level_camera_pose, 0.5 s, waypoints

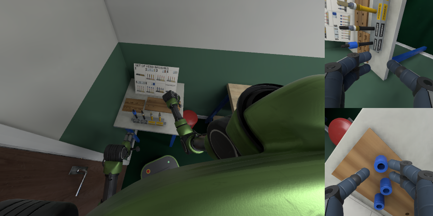R 107 853 508, 2 100 2, -76 3 -65, 30, tips 0 -24 145, 12 23 147, -12 24 147. L -207 731 191, 5 66 75, -4 75 -66, 26, tips 0 22 145, 12 -21 147, -12 -21 147. Base. Head -22 60. Camera 924, 0 86 50, 100 0 0
R527713377502600502424503435030t500500500i500500500m500500500 L448683298505566575496575434026t500500500i500500500m500500500 B500500500 E500500

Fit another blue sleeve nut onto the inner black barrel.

R526721377 E501499
